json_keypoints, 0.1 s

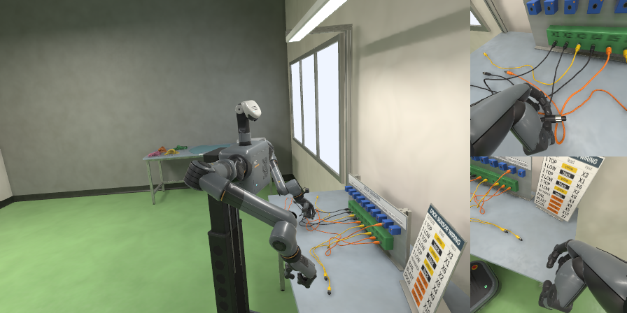R 424 -449 194, -38 17 -91, 89 34 -31, 12, tips 18 26 107, 26 66 109, 6 44 75, -13 40 67. L 291 310 68, 23 -42 -88, -30 -89 35, 0, tips 15 -34 107, 25 -56 109, 6 -45 63, -14 -42 57. Base. Camera 686 -1325 849, -46 86 -22, 89 45 -9
{"right": {"points": [469.8, -470.1, 302.9, 410.1, -454.9, 198.7, 438.7, -444.0, 188.8], "thumb": [17.6, 26.3, 107.5], "index": [25.7, 66.3, 108.6], "middle": [5.6, 43.6, 75.1], "ring": [-13.1, 40.4, 66.9]}, "left": {"points": [263.8, 360.7, 173.8, 287.8, 301.5, 71.7, 293.9, 319.3, 64.8], "thumb": [15.1, -33.9, 107.2], "index": [24.7, -55.8, 108.9], "middle": [5.6, -44.9, 63.4], "ring": [-13.5, -42.4, 56.8]}, "base": [0.0, 0.0, 0.000]}

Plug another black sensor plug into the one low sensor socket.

{"right": {"points": [469.3, -470.4, 303.0, 409.5, -455.2, 198.8, 438.5, -444.3, 188.9], "thumb": [17.5, 26.3, 107.4], "index": [25.7, 66.7, 108.5], "middle": [5.6, 43.7, 74.3], "ring": [-13.1, 40.4, 67.6]}, "left": {"points": [278.7, 401.1, 197.2, 311.8, 344.5, 96.2, 313.7, 363.0, 88.4], "thumb": [18.4, -46.8, 101.2], "index": [23.8, -44.0, 101.8], "middle": [5.6, -44.9, 63.1], "ring": [-13.3, -41.7, 57.1]}}
